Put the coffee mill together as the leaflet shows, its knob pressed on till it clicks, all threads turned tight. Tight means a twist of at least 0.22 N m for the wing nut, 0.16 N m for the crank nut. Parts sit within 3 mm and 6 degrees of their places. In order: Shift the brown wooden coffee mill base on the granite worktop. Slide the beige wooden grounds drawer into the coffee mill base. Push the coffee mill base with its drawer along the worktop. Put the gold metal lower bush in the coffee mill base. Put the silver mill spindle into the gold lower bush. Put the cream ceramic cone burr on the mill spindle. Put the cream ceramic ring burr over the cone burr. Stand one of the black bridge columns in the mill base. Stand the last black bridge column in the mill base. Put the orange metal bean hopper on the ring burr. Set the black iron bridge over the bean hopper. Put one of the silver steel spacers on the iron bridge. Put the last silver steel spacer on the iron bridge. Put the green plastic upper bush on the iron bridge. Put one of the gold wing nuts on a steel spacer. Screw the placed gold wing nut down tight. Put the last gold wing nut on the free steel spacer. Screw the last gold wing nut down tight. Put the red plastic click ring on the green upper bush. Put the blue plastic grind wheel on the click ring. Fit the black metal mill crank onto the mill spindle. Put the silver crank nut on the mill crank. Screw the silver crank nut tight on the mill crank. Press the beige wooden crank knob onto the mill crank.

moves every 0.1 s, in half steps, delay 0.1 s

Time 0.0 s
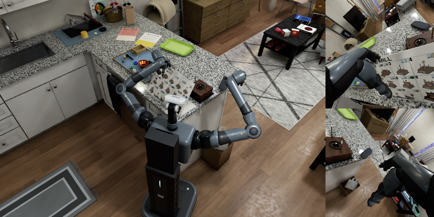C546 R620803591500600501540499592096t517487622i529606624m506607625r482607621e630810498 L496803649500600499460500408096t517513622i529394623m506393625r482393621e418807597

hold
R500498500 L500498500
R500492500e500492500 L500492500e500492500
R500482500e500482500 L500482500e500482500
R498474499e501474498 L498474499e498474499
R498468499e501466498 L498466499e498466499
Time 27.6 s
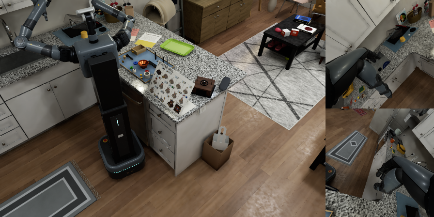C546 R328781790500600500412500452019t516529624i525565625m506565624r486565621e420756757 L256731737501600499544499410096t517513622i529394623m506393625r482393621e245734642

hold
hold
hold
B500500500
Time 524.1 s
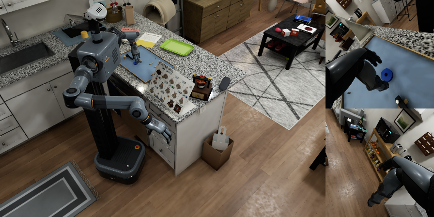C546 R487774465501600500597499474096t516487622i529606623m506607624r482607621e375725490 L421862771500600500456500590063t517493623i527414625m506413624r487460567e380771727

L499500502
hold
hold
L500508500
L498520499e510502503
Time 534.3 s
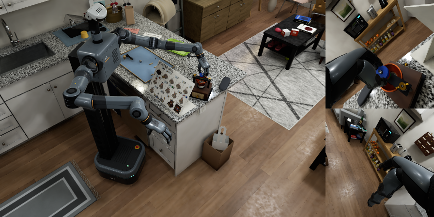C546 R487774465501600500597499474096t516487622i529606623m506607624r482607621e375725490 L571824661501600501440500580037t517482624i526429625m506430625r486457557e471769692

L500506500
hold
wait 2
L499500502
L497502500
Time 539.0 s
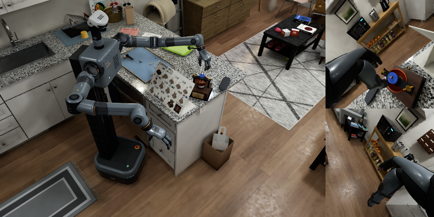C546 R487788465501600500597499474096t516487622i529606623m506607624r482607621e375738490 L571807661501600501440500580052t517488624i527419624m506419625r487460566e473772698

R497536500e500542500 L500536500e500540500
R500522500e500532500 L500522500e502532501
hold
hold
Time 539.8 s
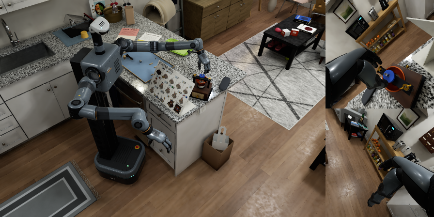C546 R487795465501600500597499474096t516487622i529606623m506607624r482607621e375747490 L571815661501600501440500580052t517488624i527419624m506419625r487460566e473781698

L498472506t500510500i501490501m500490500
L489452517500496500500t500511500i501489500m500489500
L474442538498492499500
L461446558498486499500
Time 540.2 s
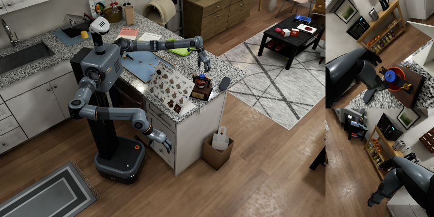C546 R487796465501600500597499474096t516487622i529606623m506607624r482607621e375747490 L570809663501600501439500579069t517496624i527410625m506410625r487460566e472779700

L447458575497480500500
L439474585497478500500
L438488589498480499500
L437496588497480500500
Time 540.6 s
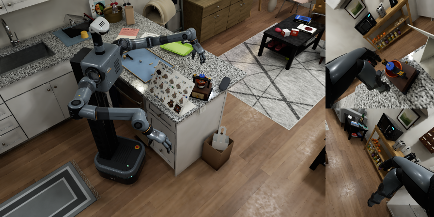C546 R487795465501600500597499474096t516487622i529606623m506607624r482607621e375747490 L560800678502600499429502570076t517499624i528407625m506407625r487460566e461779715

L434502585497480500500
L432508584498480499500
L432512584498482499500
L432516584497482500500
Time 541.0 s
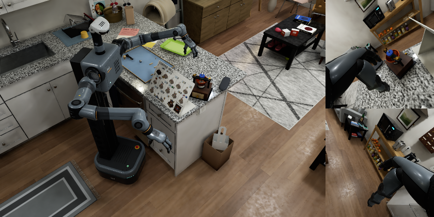C546 R487795465501600500597499474096t516487622i529606623m506607624r482607621e375747490 L545800697504600498419504558076t517500624i528407625m506407625r487460566e442781729

L432518584499482502500
L431522583500482500500
L427524580498482499500
L425524581498482499500
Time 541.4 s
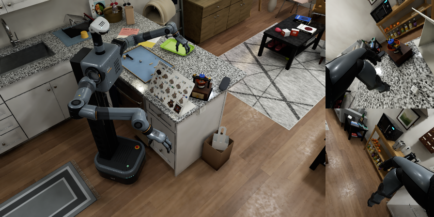C546 R487795465501600500597499474096t516487622i529606623m506607624r482607621e375747490 L530803715506600498412506547076t517499624i528407625m506407625r487460566e424787733

L426526579500482500500
L424528578499484502500
L424530578499484502500
L425530573500484500500
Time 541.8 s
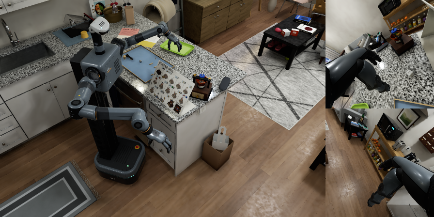C546 R487795465501600500597499474096t516487622i529606623m506607624r482607621e375747490 L514808732507600497407508535076t517499624i528407625m506407625r487460566e406793732

L424530572500482500500
L422530571498482499500e432510479
L421532570500484497500
L420532567501484498500
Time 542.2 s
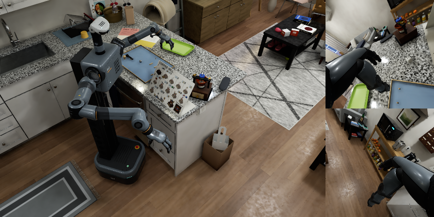C546 R487795465501600500597499474096t516487622i529606623m506607624r482607621e375747490 L497815748509600498403509522076t517499624i528407625m506407625r487460566e391797728

L422532565500484500500
L420534564500484500500
L418534563500484500500
L420534561498482499500
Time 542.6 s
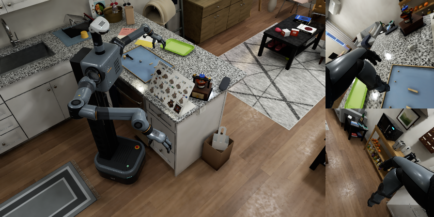C546 R487795465501600500597499474096t516487622i529606623m506607624r482607621e375746490 L479822763511599499401511510076t517499624i528407625m506407625r487460566e379800722

L418534560500482497500
L415536560501484498500
L417538559500484500500
L418538557500482500500
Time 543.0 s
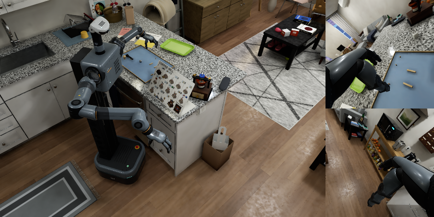C546 R487795465501600500597499474096t516487622i529606623m506607624r482607621e375746490 L461829777512599501401512497076t517499624i528407625m506407625r487460566e371801716

L416538556501482498500
L416538553501482498500
L414538552501482498500
L414540552501482498500
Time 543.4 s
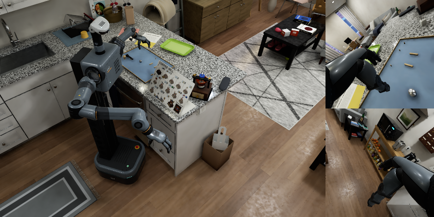C546 R487795465501600500597499474096t516487622i529606623m506607624r482607621e375746490 L442838789513599502402514483076t517499624i528407625m506407625r487460566e367801711

L414542549501482498500
L415542547501480498500
L417544546501478498500
L423542541501480498500
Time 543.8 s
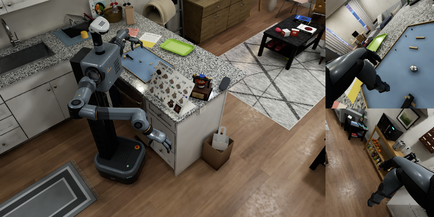C546 R487795465501600500597499474096t516487622i529606623m506607624r482607621e375746490 L423847801515599505406515470076t517499624i528407625m506407625r487460566e365802710

L438536532501484498500
L454530525501486498500
L471526517
L484518507502496501500
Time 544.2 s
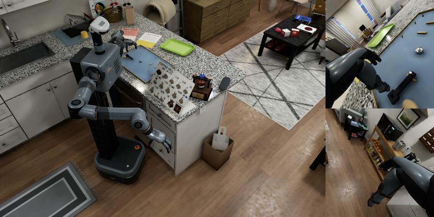C546 R487795465501600500597499474096t516487622i529606623m506607624r482607621e375746490 L409855809516598507411517457076t517499624i528407625m506407625r487460566e366802711

L493508502
hold
hold
L502518501
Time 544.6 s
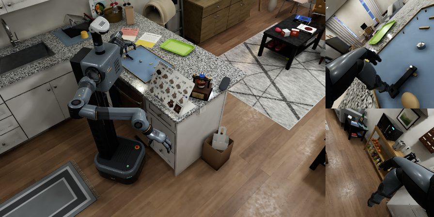C546 R487795465501600500597499474096t516487622i529606623m506607624r482607621e375746490 L407858810515599508412517456076t517499624i528407625m506407625r487460566e367802711

L502534504
L502530504
L502516501
L501510498
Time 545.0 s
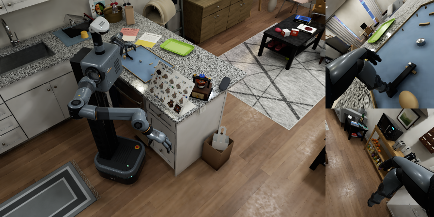C546 R487795465501600500597499474096t516487622i529606623m506607624r482607621e375746490 L407863810515599508412517456076t517499624i528407625m506407625r487460566e369803712

L498510499
hold
hold
hold
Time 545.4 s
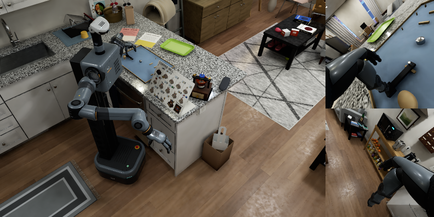C546 R487796464501600500597499474096t516487622i529606623m506607624r482607621e375746490 L407863810515599508412517456075t516498624i528407625m506407625r487460566e370803712

L499508502t501501500
L495508503t501501500
L491508508
L487508513
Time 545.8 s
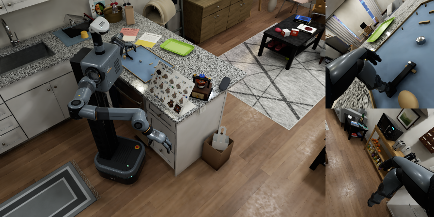C546 R487796465501600500597499474096t516487622i529606623m506607624r482607621e375746490 L407864811514599508412517456075t518499624i528407625m506407625r487460566e370803713

L486508514t499502499
L485508516t498502499
L485508516t497502499
L486508514t496502500
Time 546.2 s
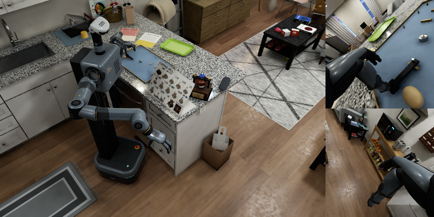C546 R487796464501600500597499474096t516487622i529606623m506607624r482607621e375746490 L404863813514599508412516456075t519499623i528407625m506407625r487460566e372801716

L488508511
L494500511t500500501
Lt501499500
hold
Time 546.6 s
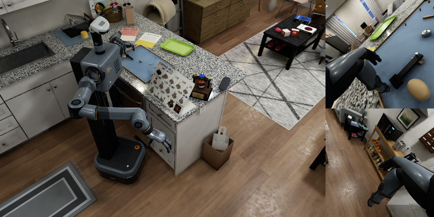C546 R487795465501600500597499474096t516487622i529606623m506607624r482607621e375746490 L402865816515599508412517456077t516501623i528407625m506407625r487460566e374799719

L498498499
hold
L499498502
L499488502
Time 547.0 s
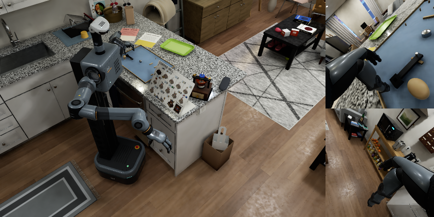C546 R487795465501600500597499474096t516487622i529606623m506607624r482607621e375746490 L402864816515599508412517456076t517500623i528407625m506407625r487460566e374799719

L500476500
L501468498500496500500
L503466497500490500500
L503474493500482500500
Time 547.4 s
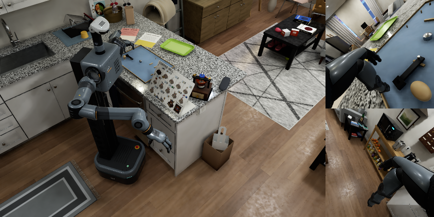C546 R487795465501600500597499474096t516487622i529606623m506607624r482607621e375746490 L402860816515599508412517455076t517500623i528407625m506407625r487460566e371799717

L506482492500474500500
L508490491500472500500
L509496492500474500500
L508502493501478498500
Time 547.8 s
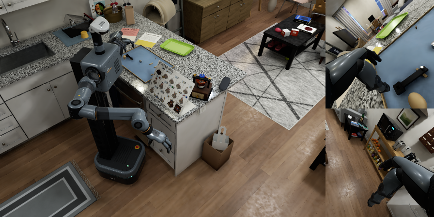C546 R487795465501600500597499474096t516487622i529606623m506607624r482607621e375746490 L403855814513599511422517440076t517500623i528407625m506407625r487460566e365802710

L505506494501482498500
L504508495500488500500
L504508498500494500500
L500506500500496500500
